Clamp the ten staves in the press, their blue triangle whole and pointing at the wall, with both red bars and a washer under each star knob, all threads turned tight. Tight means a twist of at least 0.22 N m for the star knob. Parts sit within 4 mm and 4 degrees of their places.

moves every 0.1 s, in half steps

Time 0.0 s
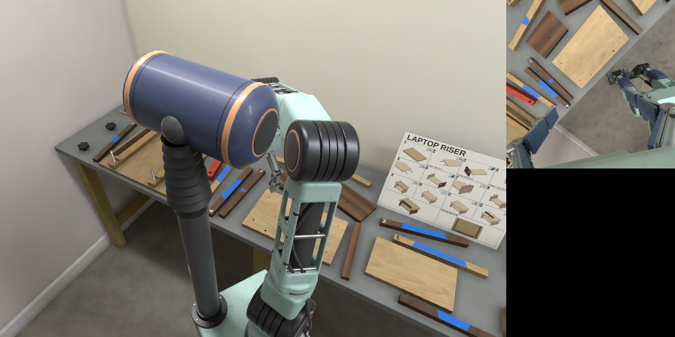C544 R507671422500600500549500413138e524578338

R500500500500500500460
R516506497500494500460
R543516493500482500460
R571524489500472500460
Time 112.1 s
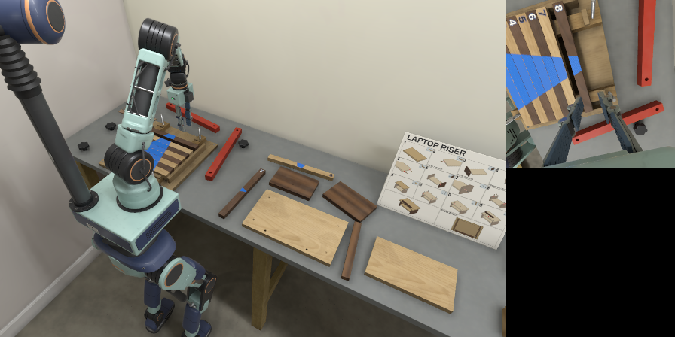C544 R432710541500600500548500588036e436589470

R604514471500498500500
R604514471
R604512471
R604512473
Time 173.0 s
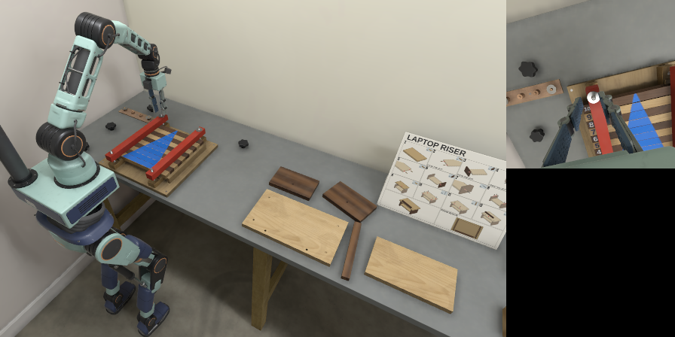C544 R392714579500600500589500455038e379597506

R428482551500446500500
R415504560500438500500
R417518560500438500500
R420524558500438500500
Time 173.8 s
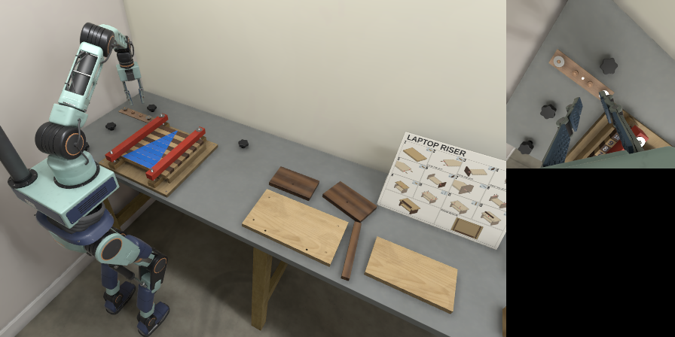C544 R357719604500600499589500545042e370613525

R418526558502438500500
R415526560500438500500
R424526557500442500500
R441530544502454500500
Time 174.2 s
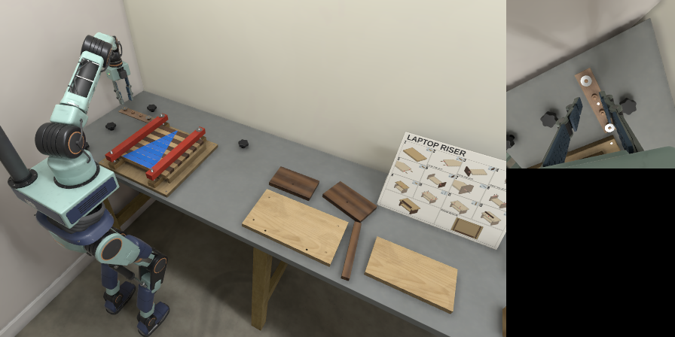C544 R341723615500600499564500576042e360629536

R464532527502472500500
R485522511502488502500
R496510504
R500502500502500500500
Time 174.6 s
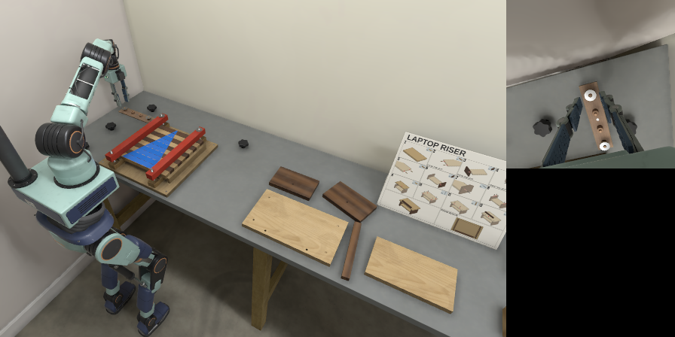C544 R334729620500600500549500587042e357636538

hold
hold
hold
R500518500
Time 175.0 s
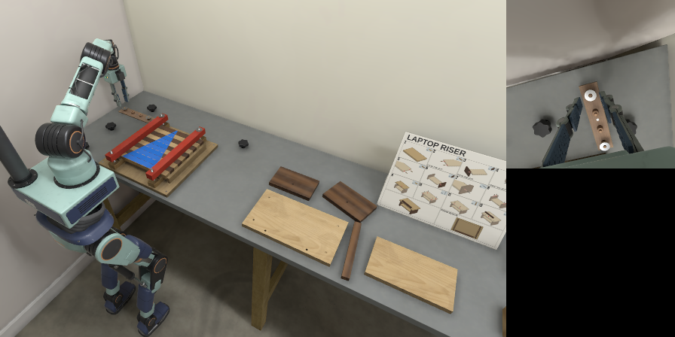C544 R334729620500600500549500587042e357635538

R500536498
R500540498
R500532498
R500518500
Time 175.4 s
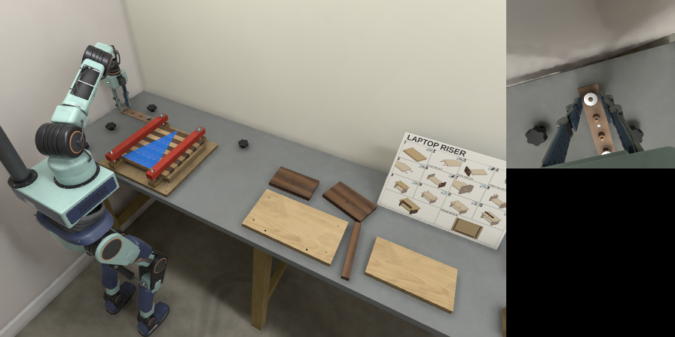C544 R334737619500600500549500587042e357638539

R500506500
hold
R500500500500500500477
hold
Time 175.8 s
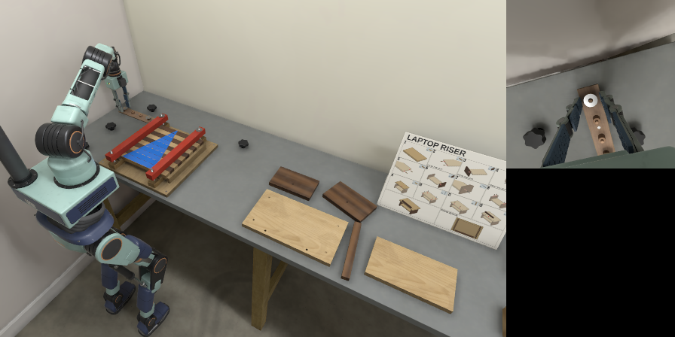C544 R334737620500600500549500587040e357639539

hold
hold
hold
hold
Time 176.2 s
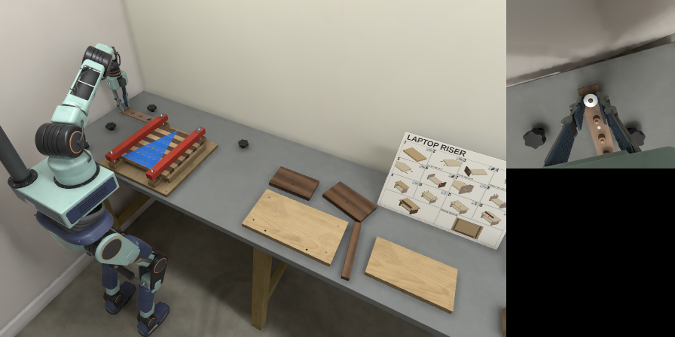C544 R334737620500600500549500587029e357639539

hold
hold
R502472496
R505442490
R516422471e530438474
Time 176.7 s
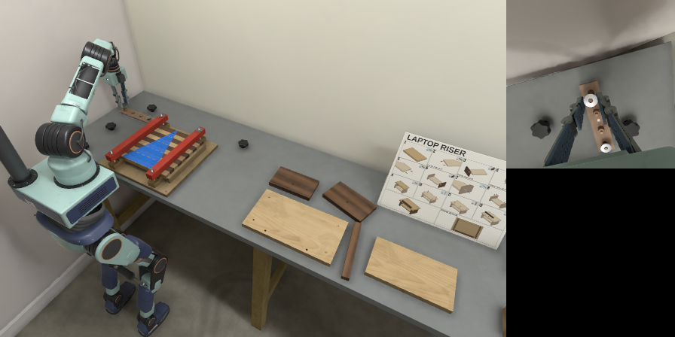C544 R335729618500600501549499587029e357634538

R530424452498498500500e545422459
R543442433498494502500e550414447
R550462419498494502500e550418441
R552480412498494500500e549426437
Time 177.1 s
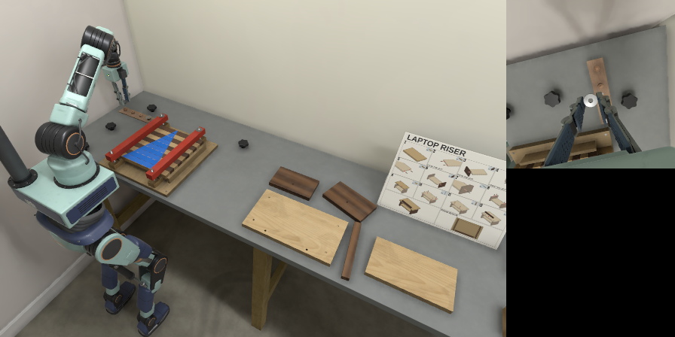C544 R344718603500600501546499589029e368616527

R555488408498494500500
R555492410498494500500
R554492412498496500500
R554492412498496500500
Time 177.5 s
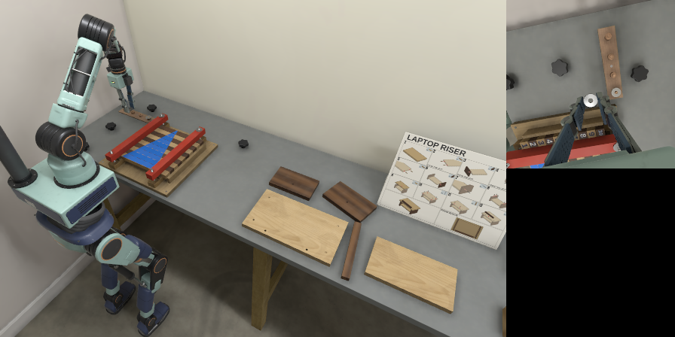C544 R357716583500600501542499591029e376602512

R555492410498494500500
R553492410498494502500
R555492410498494500500
R552492412498494500500
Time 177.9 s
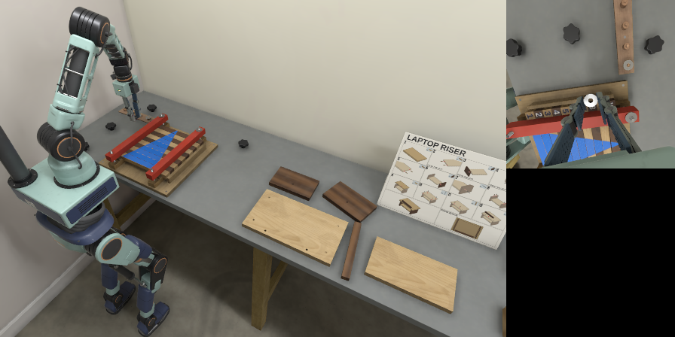C544 R367715565500600501539499592029e380591496

R552494412498494500500
R555494410498494500500
R555492410498496500500
R555492408498496500500
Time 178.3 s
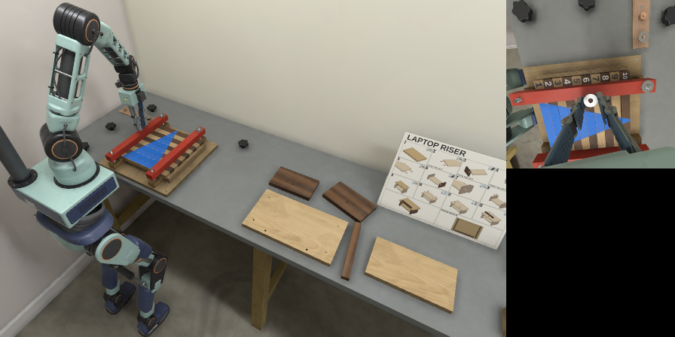C544 R381713543500600501535499594029e380584480

R553492410498494500500
R555492410498494500500
R555492410498494500500
R555492410498494500500
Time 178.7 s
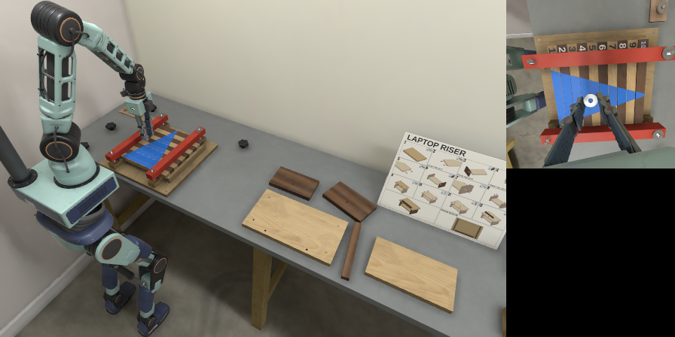C544 R391712526500600501531499595029e374579467

R552492412498494500500
R553492410498494500500
R551492411498494500500
R543494427
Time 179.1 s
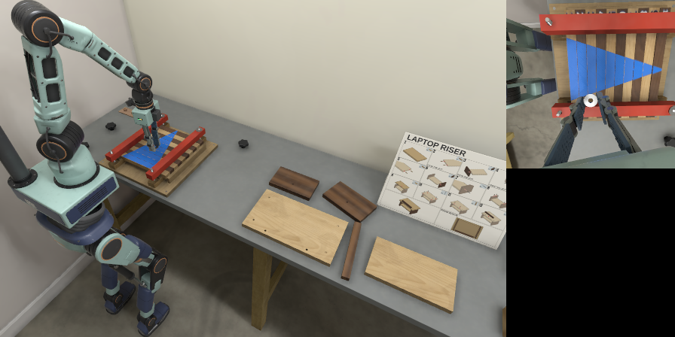C544 R403710507500600501527499596029e366576459

R532494446498496500500
R518496471
hold
R500500500
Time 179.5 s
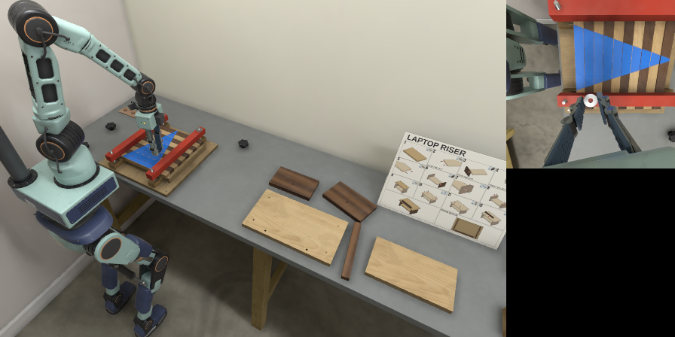C544 R407709499500600500525500597029e364575458

hold
B499500500
B490497500
B476494500
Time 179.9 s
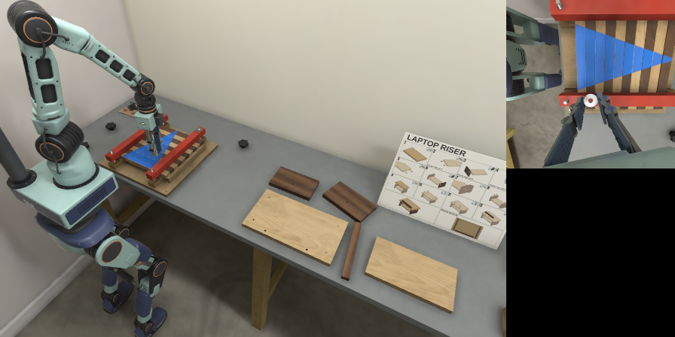C544 R407709498500600500525501597029e363575456

B464491499
B460490499
B467491500
B482495500
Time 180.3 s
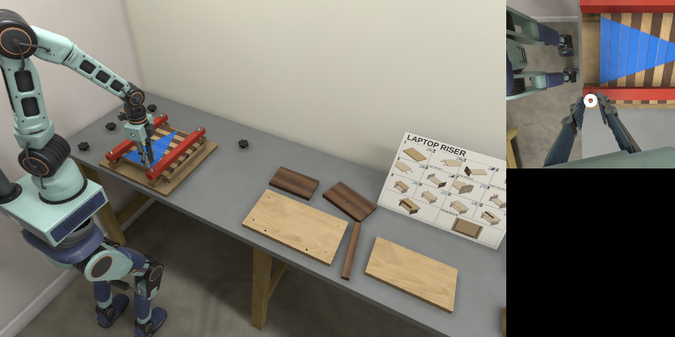C544 R402709481500600501525499597029e359575441

hold
R502502504498500500500
hold
hold
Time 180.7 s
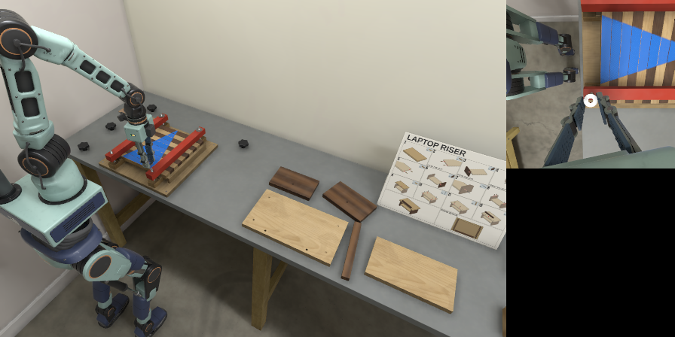C544 R403709481500600500525500597029e359575440

hold
R500518502
R502534502
R502528502
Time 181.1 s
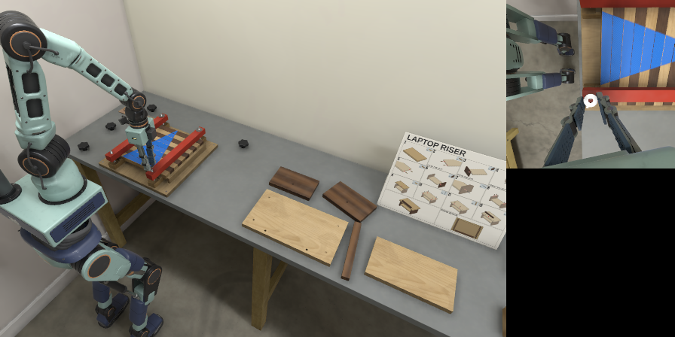C544 R403714482500600500525500597029e364576440

R500512500
hold
R500502500
hold
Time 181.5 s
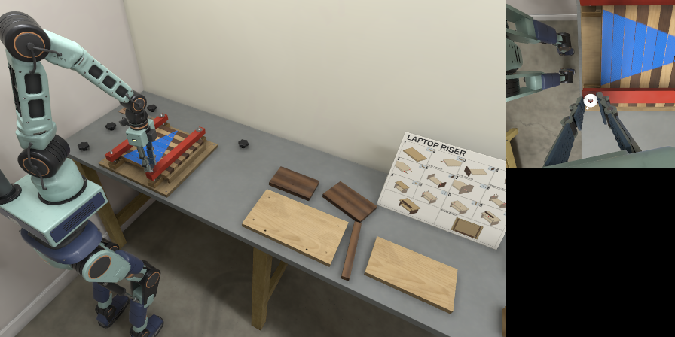C544 R403715482500600500525500597029e366577440

hold
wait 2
R502504498
R502508498
R502510500
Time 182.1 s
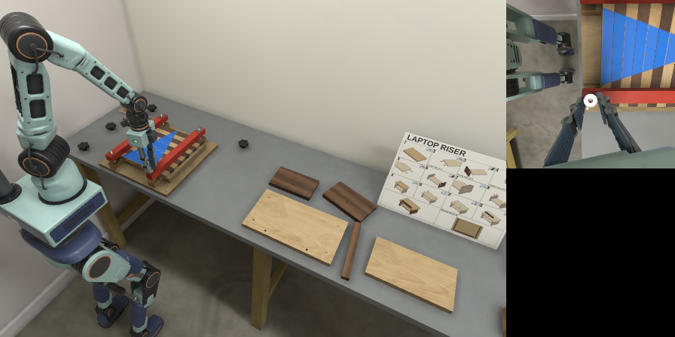C544 R403716481500600500525500597029e367577440

R502510500
R502510500
R500510500
R500510500
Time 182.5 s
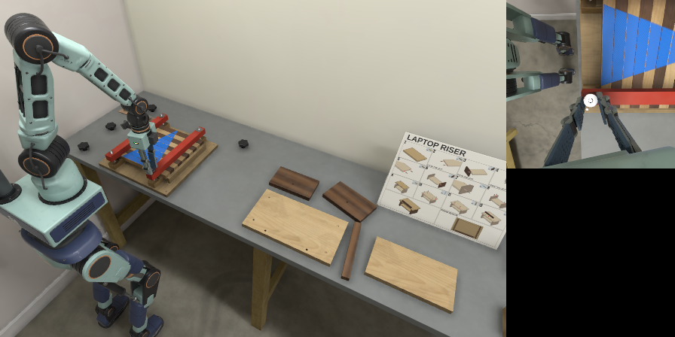C544 R403718481500600500525500597029e370578440

R500510500
R500506500
R500500500
hold
hold
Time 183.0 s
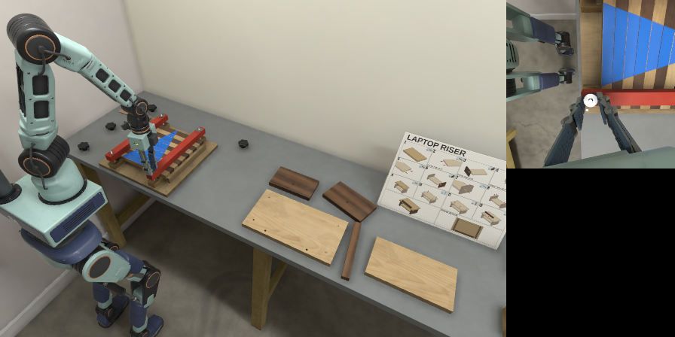C544 R403719481500600500525500597029e371578441

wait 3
R500500500500500500510
R500500500500500500509
hold
hold
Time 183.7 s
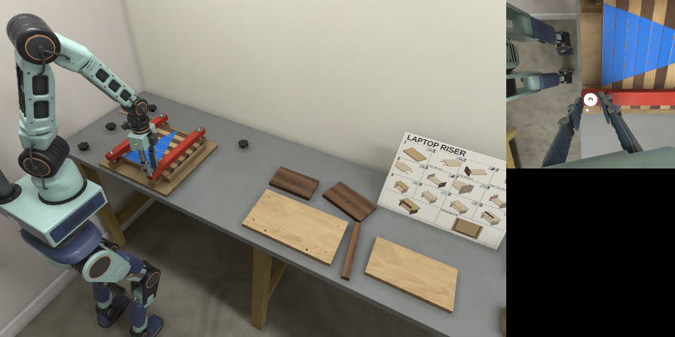C544 R403719481500600500525500597038e371578441

hold
hold
R497476510
R494452524500500500504
R486450551
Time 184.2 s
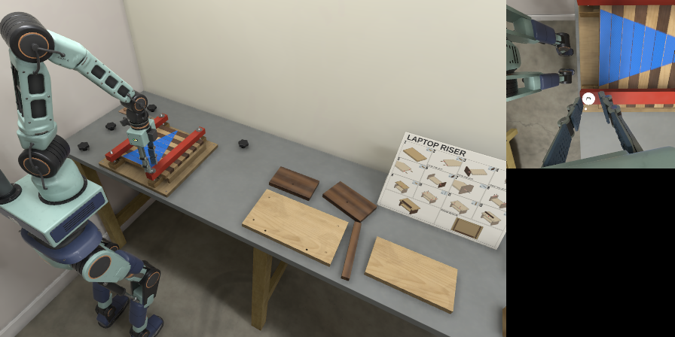C544 R403714484500600500525500597040e366577440

R478466579
R475484596
R473498598
R473506600502498500500
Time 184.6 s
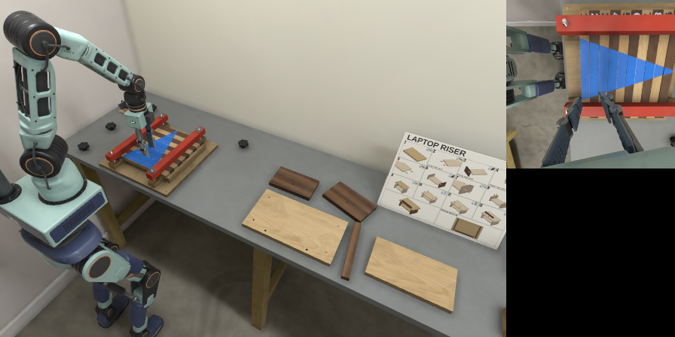C544 R398709500500600499525501597042e370579446

R473508598
R473508600502500500500
R473508600
R473508600
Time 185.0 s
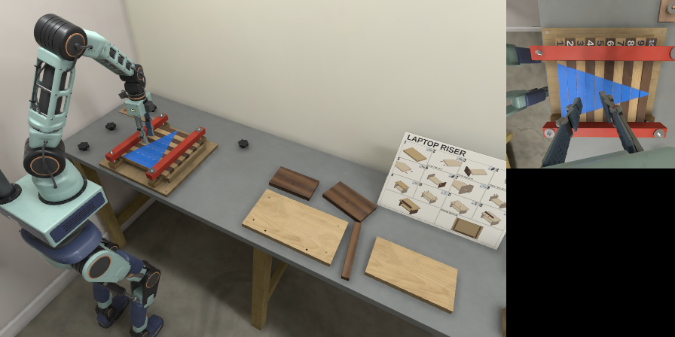C544 R391711525500600500525500597042e379585459

R475508598
R473508598
R473508600
R473506598
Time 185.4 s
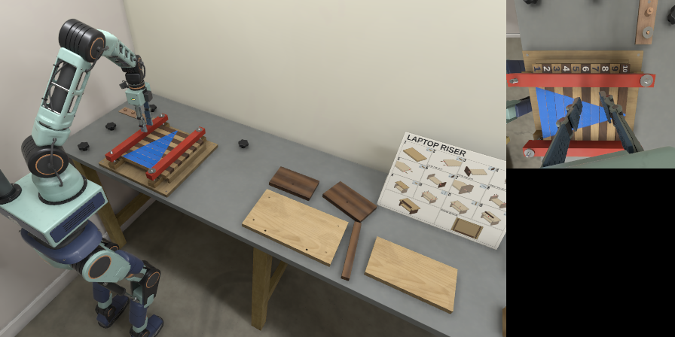C544 R385713546500600499525501597042e384593474

R473506598
R473508598
R473508600
R473508598
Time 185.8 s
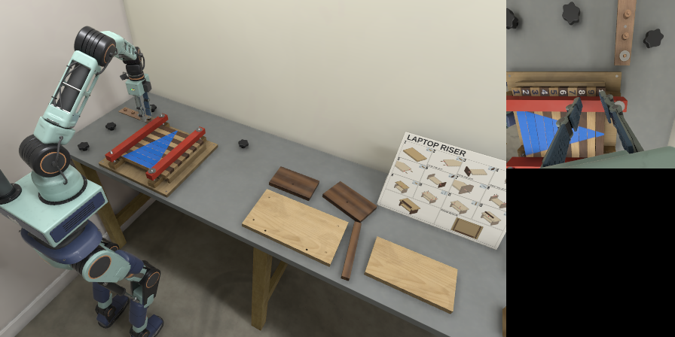C544 R379714568499600499525501597042e383604490

R473508598
R473508598
R475512596
R478532585
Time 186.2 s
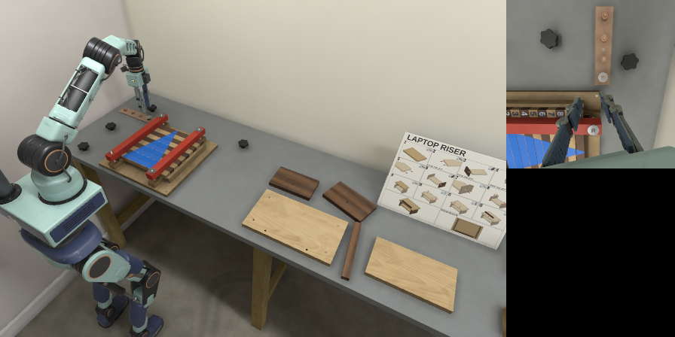C544 R373716589499600499525501597042e378620506

R481550569
R489556541
R497552520
R502532506
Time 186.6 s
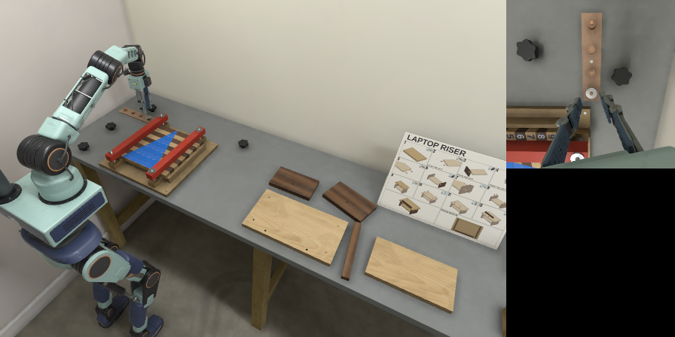C544 R370727599500600499525501597042e373633515

R502512502
R500502500
hold
hold
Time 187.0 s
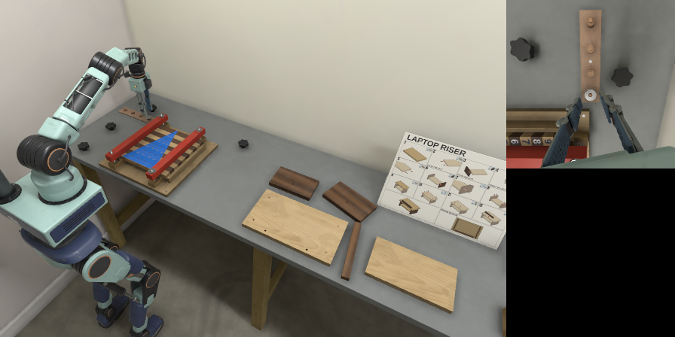C544 R370729599500600500525500597042e373634515

R500520500
R498538500
R498542498
R500532500500500498500
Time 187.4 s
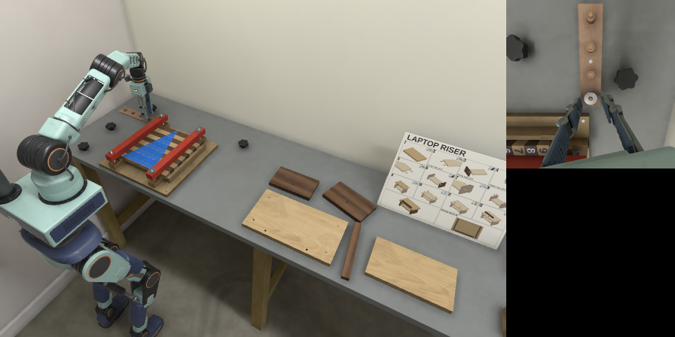C544 R370735599500600500525500597042e373637516

R500518500
R500506500
hold
R502498500500500500477
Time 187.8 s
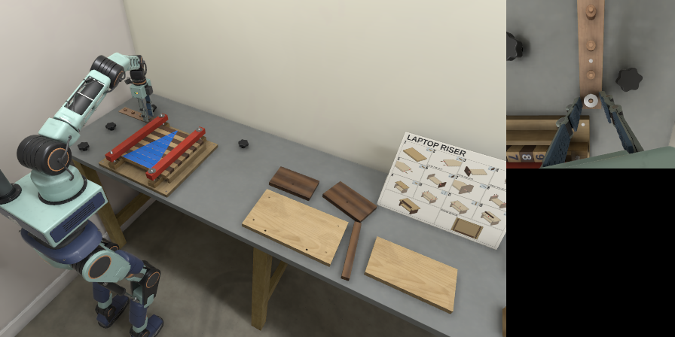C544 R370738599500600500525500597042e373638517

hold
hold
hold
hold
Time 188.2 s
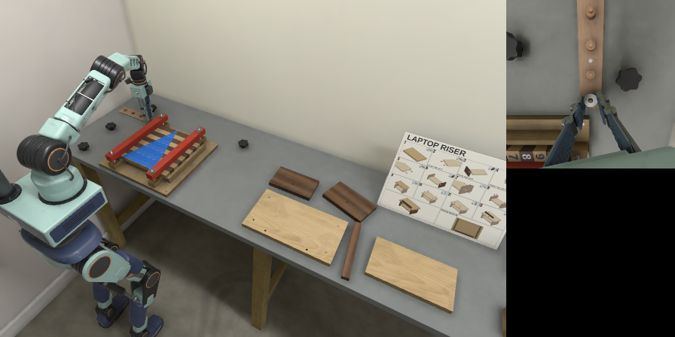C544 R370738599500600500525500597027e373638517

hold
hold
hold
R498474494
R497446486e511460481
